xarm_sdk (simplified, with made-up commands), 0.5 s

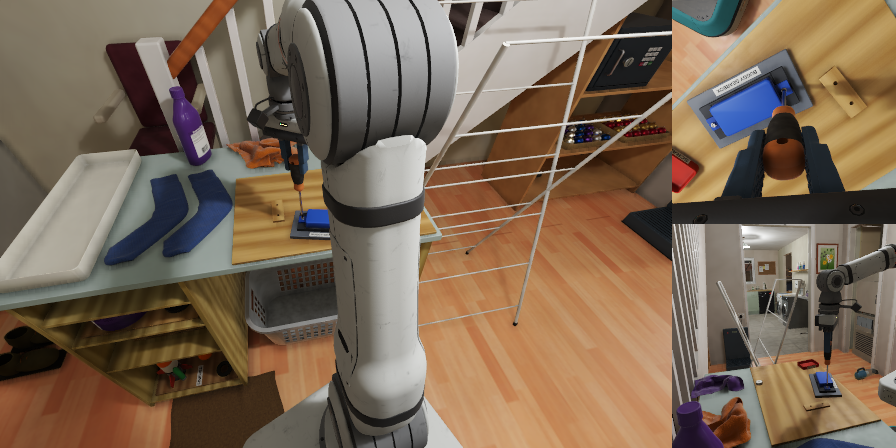R 514 -120 194, -1 -2 -100, 84 54 -2, 27. Camera -8 107 568, 60 -38 -70, -53 -85 0
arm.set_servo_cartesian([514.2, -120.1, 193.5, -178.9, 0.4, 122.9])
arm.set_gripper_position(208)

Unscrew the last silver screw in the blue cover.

arm.set_servo_cartesian([514.1, -119.1, 188.3, -179.3, -0.8, 184.6])
arm.set_gripper_position(131)
